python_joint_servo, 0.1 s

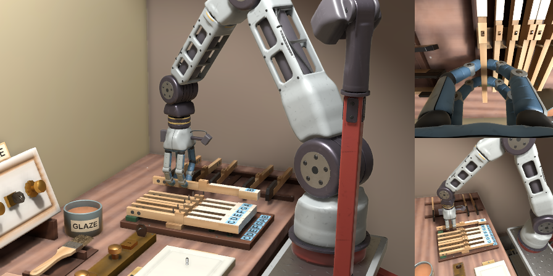R joints 24 28 115 0 38 -114, 746 -201 82, -1 0 -100, -1 100 0, 5, tips 19 -10 146, 18 11 146, -18 11 146, -18 -10 146. Torso joints 370. Camera 11 1376 708, 37 -89 -28, -92 -39 1
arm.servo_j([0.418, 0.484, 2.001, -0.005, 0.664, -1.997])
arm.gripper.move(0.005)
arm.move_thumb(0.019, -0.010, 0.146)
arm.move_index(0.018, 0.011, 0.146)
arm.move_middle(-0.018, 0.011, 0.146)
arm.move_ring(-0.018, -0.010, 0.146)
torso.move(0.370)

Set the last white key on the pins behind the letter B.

arm.servo_j([0.418, 0.495, 2.004, -0.006, 0.651, -1.996])
arm.gripper.move(0.000)
arm.move_thumb(0.019, 0.006, 0.138)
arm.move_index(0.018, -0.014, 0.133)
arm.move_middle(-0.018, -0.013, 0.133)
arm.move_ring(-0.018, 0.015, 0.133)
